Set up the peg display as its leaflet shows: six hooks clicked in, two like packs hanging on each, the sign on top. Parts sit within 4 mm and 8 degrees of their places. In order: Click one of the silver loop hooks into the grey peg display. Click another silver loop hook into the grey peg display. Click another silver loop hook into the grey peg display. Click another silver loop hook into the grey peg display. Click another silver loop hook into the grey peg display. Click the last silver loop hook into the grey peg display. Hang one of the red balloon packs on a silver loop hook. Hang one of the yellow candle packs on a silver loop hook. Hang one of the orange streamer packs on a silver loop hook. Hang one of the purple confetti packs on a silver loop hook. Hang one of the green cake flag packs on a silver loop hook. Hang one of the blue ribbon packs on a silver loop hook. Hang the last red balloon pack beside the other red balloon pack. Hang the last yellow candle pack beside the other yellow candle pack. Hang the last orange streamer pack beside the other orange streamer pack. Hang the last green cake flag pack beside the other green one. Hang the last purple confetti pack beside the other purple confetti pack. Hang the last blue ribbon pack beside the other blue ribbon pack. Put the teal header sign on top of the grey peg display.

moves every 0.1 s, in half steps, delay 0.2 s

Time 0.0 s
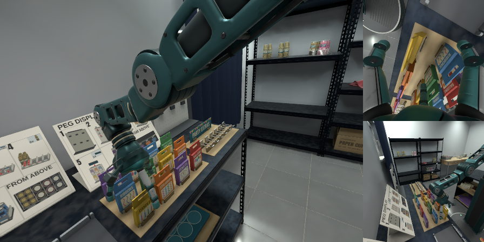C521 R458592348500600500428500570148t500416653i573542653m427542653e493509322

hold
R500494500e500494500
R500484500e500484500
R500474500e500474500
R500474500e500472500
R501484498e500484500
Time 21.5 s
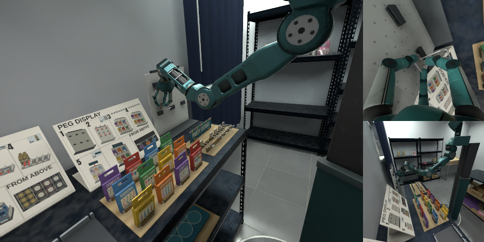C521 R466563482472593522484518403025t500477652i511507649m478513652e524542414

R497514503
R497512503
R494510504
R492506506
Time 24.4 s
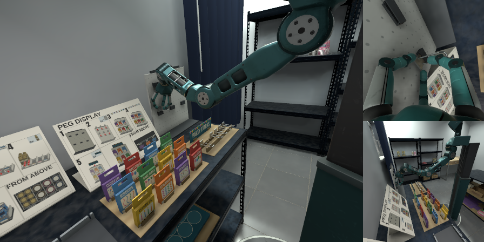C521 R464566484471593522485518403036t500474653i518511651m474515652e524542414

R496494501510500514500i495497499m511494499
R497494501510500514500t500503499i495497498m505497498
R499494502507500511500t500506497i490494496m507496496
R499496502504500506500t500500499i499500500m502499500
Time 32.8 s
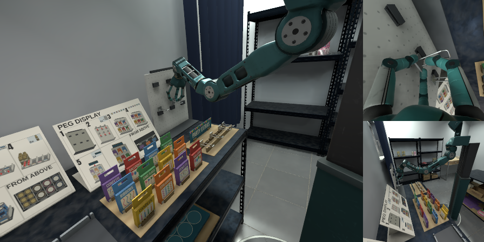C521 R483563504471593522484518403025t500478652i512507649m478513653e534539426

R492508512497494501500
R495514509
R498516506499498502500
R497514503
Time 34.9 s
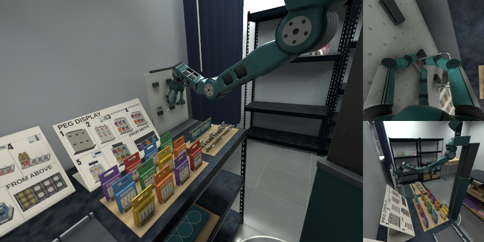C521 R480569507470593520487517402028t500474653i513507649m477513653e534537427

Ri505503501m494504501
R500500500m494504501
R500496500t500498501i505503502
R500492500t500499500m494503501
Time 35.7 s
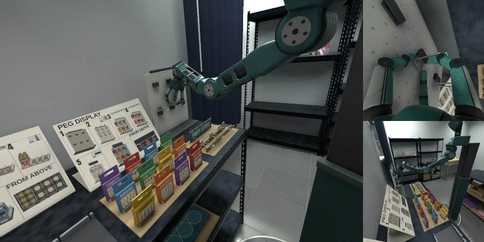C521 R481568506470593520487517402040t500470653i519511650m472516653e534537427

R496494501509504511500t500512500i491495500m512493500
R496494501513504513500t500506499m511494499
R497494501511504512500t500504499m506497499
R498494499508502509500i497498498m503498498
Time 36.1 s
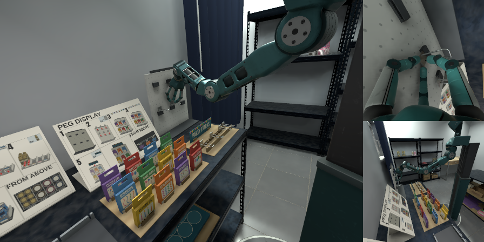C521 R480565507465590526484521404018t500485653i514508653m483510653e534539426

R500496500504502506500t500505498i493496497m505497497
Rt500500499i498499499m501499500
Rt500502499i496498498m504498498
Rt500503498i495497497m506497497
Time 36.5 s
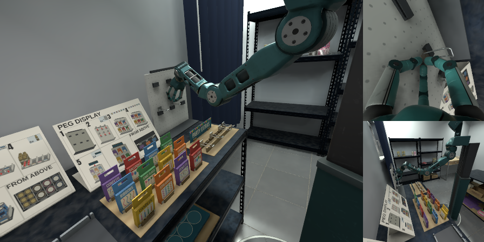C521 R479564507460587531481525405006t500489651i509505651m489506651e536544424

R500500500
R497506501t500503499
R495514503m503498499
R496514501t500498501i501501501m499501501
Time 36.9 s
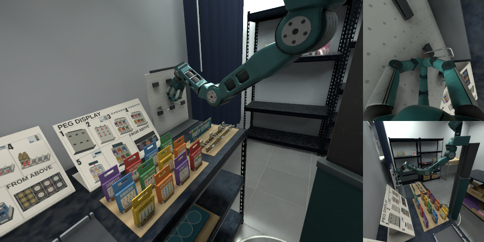C521 R479564507460586531481525405000t500490650i506504649m492504649e536544424

R501512498t500496502i505503503m496502503
R503512499
R503518499t500497503
R503526499t500496503m497502503
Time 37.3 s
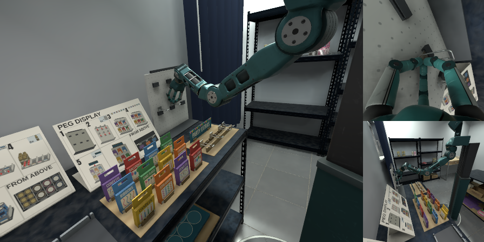C521 R479566507460586531481526405005t500489651i509505651m491505651e536544423

R501532498m496502502
R500534500m496502502
Rt500496501m495503502
Rt500496502m495503503
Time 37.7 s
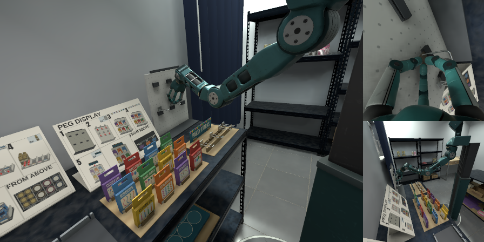C521 R479566507459585533481527406007t500488652i511506652m491505651e536545423

hold
R497528501m495503503
R499518502t500495502m494503503
R499506502t500492502i503502500m492505503
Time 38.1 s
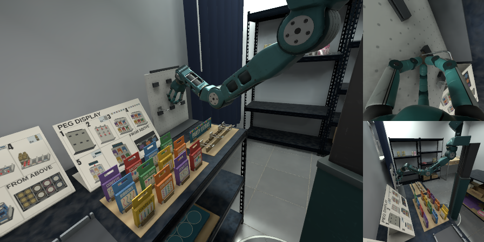C521 R480567506459585533481527406008t500488652i511506652m490506651e537546423

R505492497t500485502i508505500m486508503
R516478489t500478502i512507500m479512502
R539472471t500487500i511506500m486508500
R564476454t500497499m496502499
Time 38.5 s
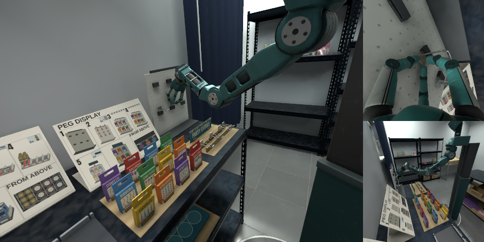C521 R480566506460586531481525405025t500477654i515509652m481511654e537546423

R582494449497500497500t500503499m503498499
R590510456494500494500t500503499m504498499
R594526470490500491500
R594538478491498489500
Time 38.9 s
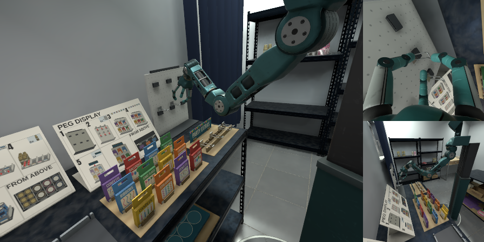C521 R494562497461587531481525405042t500470653i524514652m474515653e542553419

R594544484490498486500
R593548486490500486500
R592550488490500486500
R592550490490500486500
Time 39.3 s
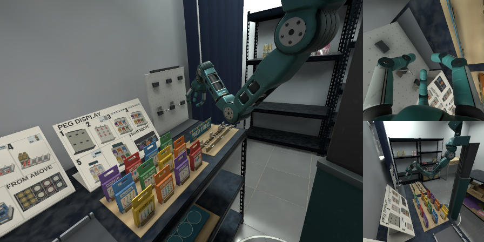C521 R514570492469592525483520404041t500471652i524514652m475514653e552561416

R592550490487500487500
R590550490487500487500
R592550490490500486500
R587550491492500487500
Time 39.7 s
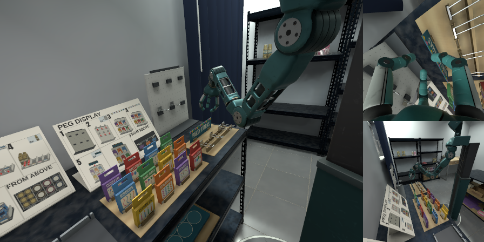C521 R534581490477596517485514402041t500471652i524514652m475514653e561566413

R583550491492500487500
R570548492491500489500
R550542495494500492500
R526534498
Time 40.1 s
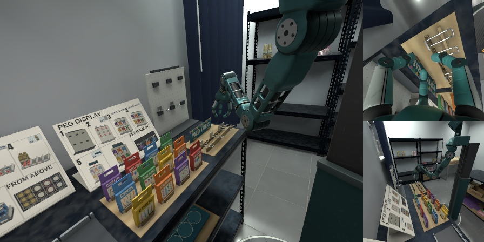C521 R552591488486598511486509401041t500471652i524514652m475514653e569570409

R509520499
hold
hold
hold
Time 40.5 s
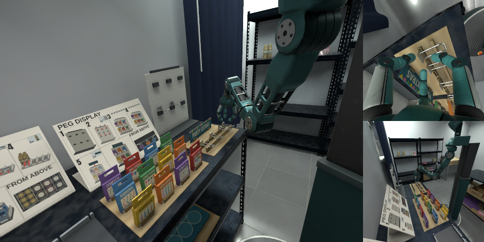C521 R557597487489599509486507401041t500471652i524514652m475514653e572571407

R498514499498500499500
R499528497
R499532497
R500528500t500503500i498499500m503498500
R500524500t500508500i493496500m505497500
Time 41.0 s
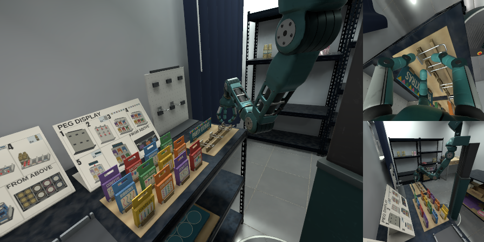C521 R557600487489599508486506401041t500471652i524514652m475514653e572572406

R500522500i494497500
R500514500t500499500m501500500
Rt500502499i499500500m502499499
Rt500505498i496498498m507496497
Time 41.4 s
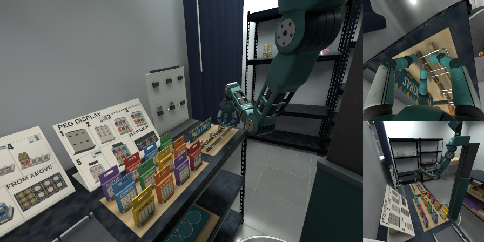C521 R557605487489599508486507401032t500476653i520511652m478513653e572573404

Rt500510497i493496496m510494496
hold
Rt500508497
R501500498i498499500
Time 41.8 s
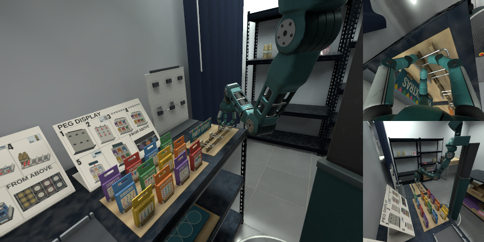C521 R557606487489599508486507401027t500477652i514508650m479512652e572573404

R501484498
R499462502
R488438511504500501500
R470424520503500503500
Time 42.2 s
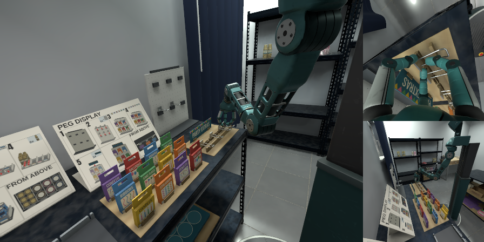C521 R557605487489599508486507401025t500477652i512507649m478512652e572573404

R450422532504500506500
R432430545506500508500
R424438551506500508500
R420438552508500509500
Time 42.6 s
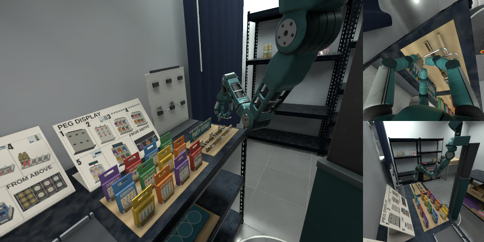C521 R551590491487598511486509401025t500477652i511507649m478512652e569568411

R420438552508500509500
R420440552507500511500
R420440552507500511500
R419442553508500509500
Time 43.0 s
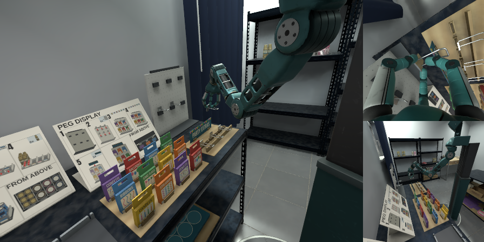C521 R535577502481597515485513402025t500477652i511507649m478512652e561559422

R421450554508500509500
R424458553506500508500
R426476552504500506500
R431490551
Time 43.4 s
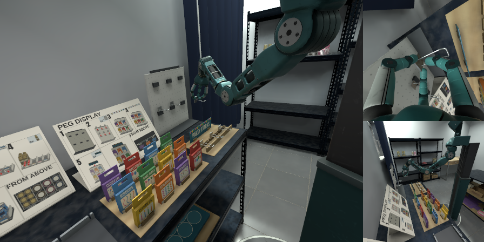C521 R517566513474595520485516402025t500477652i511507649m478512652e552546432

R444502543504502501500
R460504531
R480504517
hold
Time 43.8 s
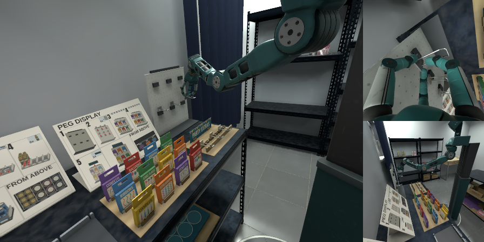C521 R503562524472594521484517403025t500477652i511507649m478512652e544530438

hold
hold
hold
hold
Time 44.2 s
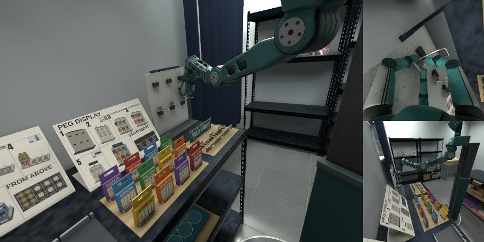C521 R500563526472593522483518403025t500477652i511507649m478512652e543527439

R494508504499502502500
R489514507
R492516506497502501500
R495514503
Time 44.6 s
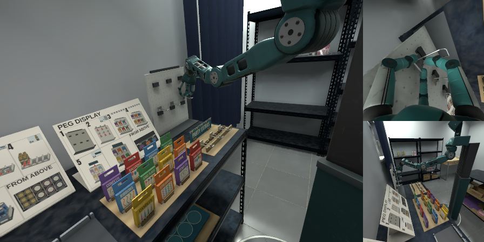C521 R500564527472593522483518403025t500477652i511507649m478512652e542526439

R496512505
R494510506
R492508506
R492506506
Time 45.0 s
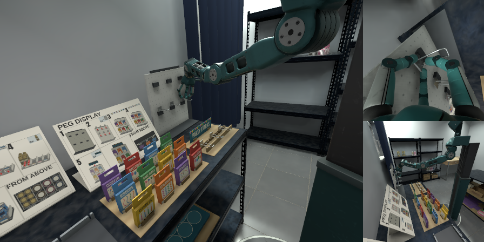C521 R498567527471593521482516403025t500477652i511507649m478512652e542524440

R494508504
R497510503
R497512503
hold
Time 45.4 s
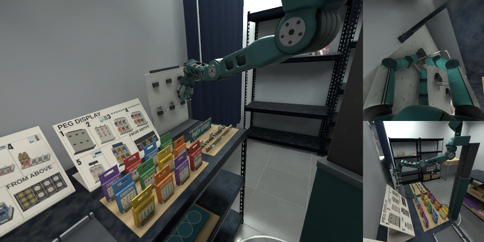C521 R497568528471593521482517403024t500477652i511507649m479512652e541520440

hold
Rt500506498m507496498
R497508501t500502499m502499499
Rt500499500m499500500
Rt500499500i501501500m499501500
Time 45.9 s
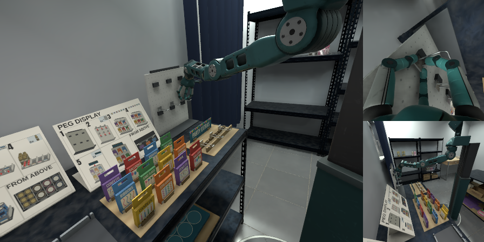C521 R497569528471593521482517403025t500477653i511507649m479512653e541520440

Rt500498500i502501500m498501500
Rt500498500i503502500m497502500
Rt500496500i504502500m495503500
R497504501t500498500
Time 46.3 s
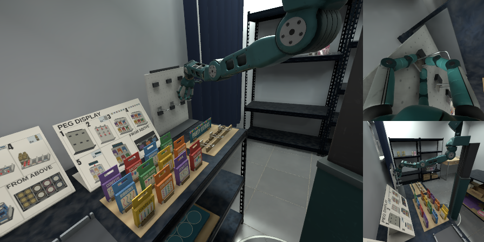C521 R497569528471593521482517403026t500475653i512507649m478512652e541521440

R498502499m494504501
Rm494504501
R497496497m494504501
R497490497
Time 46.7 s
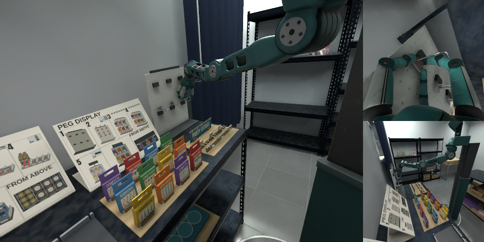C521 R498570528471593521482517403032t500472653i516509649m477513652e541521440

R496484499m494503502
R496480501t500503500i504502503m499501501
R496482501505500504500t500509500i499499504m506496501
R495486503508500509500t500512500i495497503m510494500
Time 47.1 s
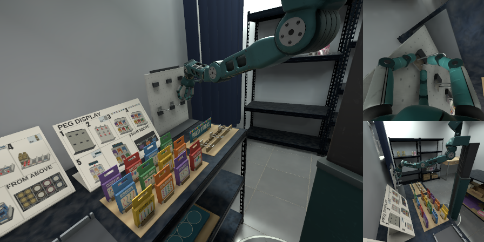C521 R498568528472594521482517403035t500472653i516509649m474515652e541522440

R495492503509500511500t500511500i497498501m510494500
R497494503511498512500t500506500i496497500
R497496501511498512500t500503500m505497500
R500494500508498509500t500502499i497498499m502499499
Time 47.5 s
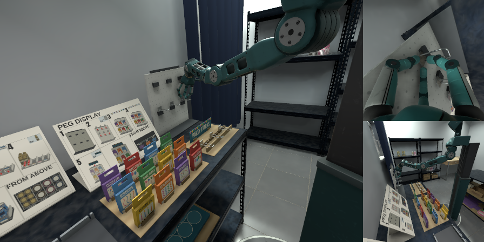C521 R497565528467591526482520404019t500483653i514508653m482510653e542527439

R500496500504500506500t500506497i493496496m506496496
Rt500501500i499500500m502499500
Rt500499501
hold
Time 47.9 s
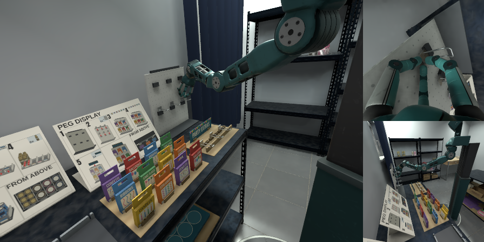C521 R496564529461587530481525405009t500488652i510506652m488507651e544533437

R500500500
R497506503
R494510504
R497512503500498500500
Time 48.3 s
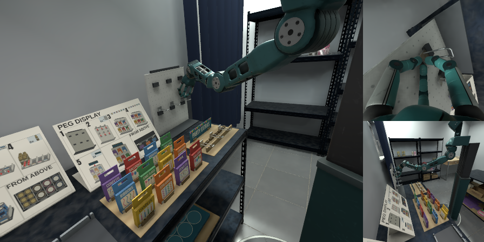C521 R496564529460587531481525405010t500487653i511506653m488507653e544533437

R500510500
R501512498500500500500
R503516499
R503522499
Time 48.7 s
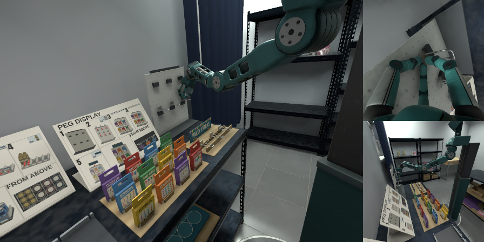C521 R496566529460586531482525405009t500487653i511506653m489506652e544533437

R503528499
R503534499
R502540501
Rt500501499
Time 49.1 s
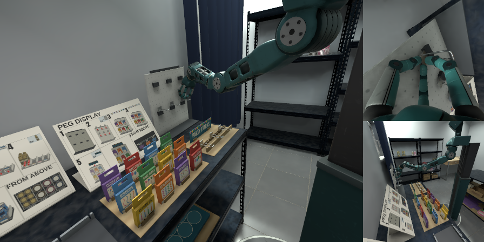C521 R496566529459585532481526405010t500486653i511506653m489506652e545533436

hold
Rm499500502
hold
R500534500m499501503
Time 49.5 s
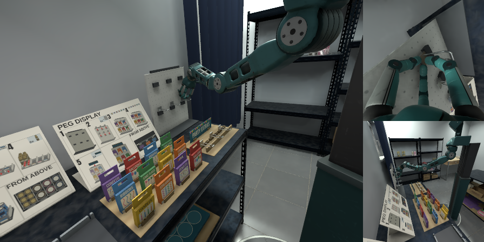C521 R496566529458585532481527405010t500486653i511506653m489506651e545534436

R500522500t500502499
R501510498
R506496494m498501503
R517482487t500497500i503502500m495503502
R542472469t500491501i508505500m490506501
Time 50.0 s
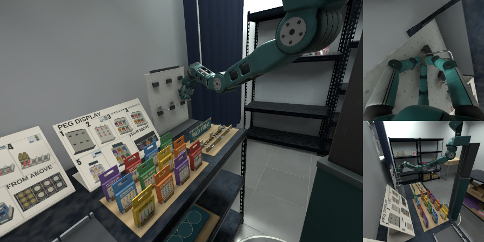C521 R497566529459586531481525405009t500487652i511506653m489506653e545535436

R563476449t500486501i512507500m488507499
R576496435497500497500t500488500i511506500m491505498
R580514429494500492500t500493500
R576532428491500489500
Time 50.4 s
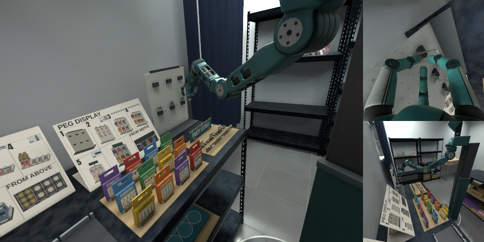C521 R504562523460586531481525405026t500479653i517510652m481511654e549542433

R569546430487500487500
R566554429486500485500
R566558429487500483500
R565560431487500483500
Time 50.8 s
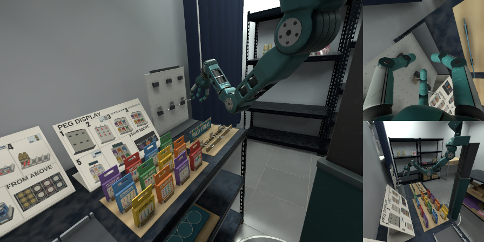C521 R520568508466590527482522404040t500472653i524514653m476514652e557556424

R565560431486498485500
R565560431486498485500
R564560435487500483500
R559558437489500484500
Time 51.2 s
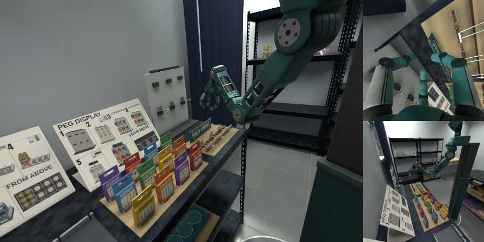C521 R536581491478596517485514402040t500472653i524514653m476514652e564568411

R550554445489500488500
R534548461492500491500
R520540479496500494500
R507524492
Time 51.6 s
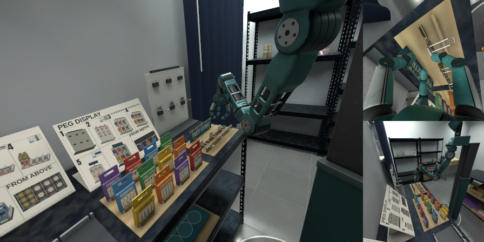C521 R547592480487599511486509401040t500472653i524514653m476514652e568573403

hold
hold
hold
R500514500
